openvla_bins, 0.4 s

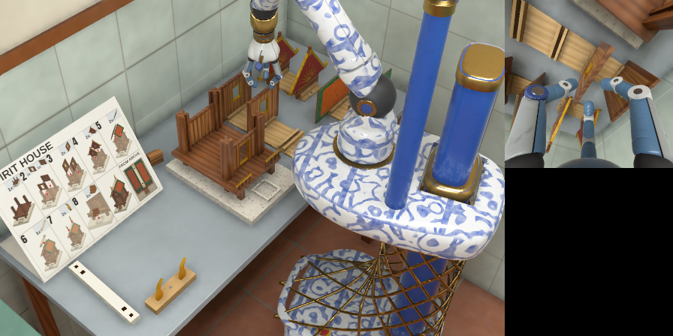R 34 -256 1973, 1 71 71, -77 -44 46, 40, tips 0 -28 147, 24 14 146, -24 14 147. Base. Camera 1408, 0 -70 -71

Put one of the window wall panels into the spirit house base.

129 132 133 128 128 128 73 128 128 128 128 128 128 128 128 128 128 128 128
